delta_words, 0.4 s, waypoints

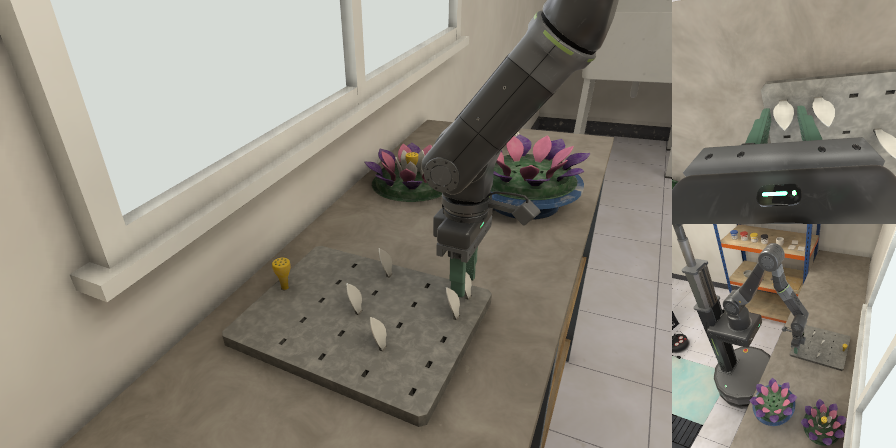R 159 497 656, 0 100 0, -53 0 -85, 38. Base. Camera 547, -4 50 87, 100 8 0

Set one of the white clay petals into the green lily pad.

R down 1 close 19 B500500500
